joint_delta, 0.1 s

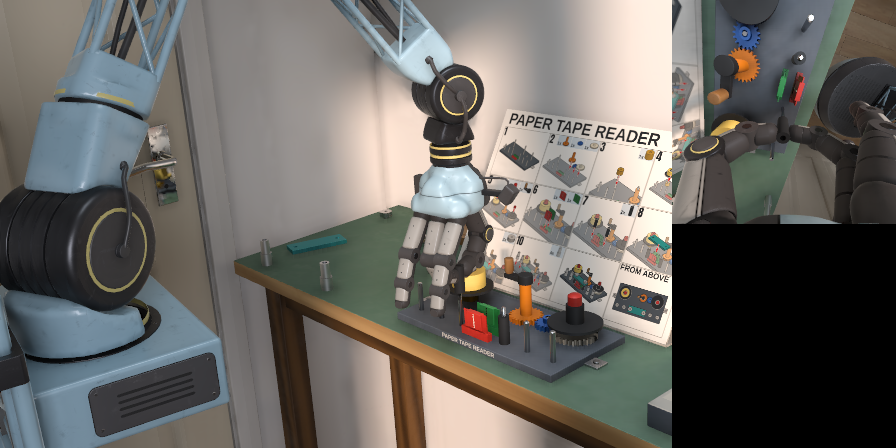R joints -31 30 -29 119 22 37 147, 608 59 90, -2 -2 -100, -94 -34 2, 10, tips 0 -19 157, 30 94 176, 0 14 160, -30 96 176. Torso joints 460. Base. Camera -125 -1006 621, 43 85 -32, 87 -48 -9

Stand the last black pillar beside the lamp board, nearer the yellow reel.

R505508506501507491494490t500504498i500500500m500493497r500500500 B500500500
